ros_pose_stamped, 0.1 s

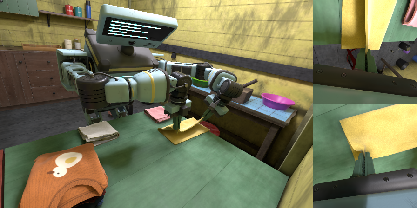R 535 40 845, 5 12 -99, 8 99 12, 3. L 549 248 840, -41 2 -91, -91 9 41, 3. Base. Camera 888 -439 1203, -66 63 -41, 65 75 12
right_pose: {position: {x: 0.5348, y: 0.0399, z: 0.8452}, orientation: {x: 0.042, y: 0.997, z: 0.059, w: 0.021}}
right_gripper: {position: 0.0035}
left_pose: {position: {x: 0.5492, y: 0.2483, z: 0.8396}, orientation: {x: 0.658, y: -0.724, z: -0.149, w: 0.145}}
left_gripper: {position: 0.0030}
base: {forward: 0.0000, left: 0.0000, turn_left: 0.000}

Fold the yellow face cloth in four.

right_pose: {position: {x: 0.5453, y: 0.0396, z: 0.8322}, orientation: {x: 0.047, y: 0.997, z: 0.052, w: 0.011}}
right_gripper: {position: 0.0000}
left_pose: {position: {x: 0.5606, y: 0.2464, z: 0.8273}, orientation: {x: 0.655, y: -0.719, z: -0.170, w: 0.160}}
base: {forward: -0.0002, left: 0.0000, turn_left: 0.000}
